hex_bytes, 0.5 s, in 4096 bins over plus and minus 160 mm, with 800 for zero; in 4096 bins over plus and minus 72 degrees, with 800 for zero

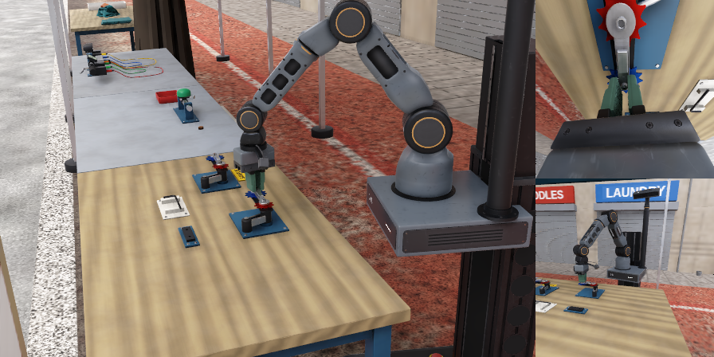R -57 616 1493, 0 100 0, -90 0 -44, 13. Base. Camera 698, -1 37 93, 100 4 0

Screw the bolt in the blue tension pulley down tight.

8078027F98017FE7E6FFF800800800
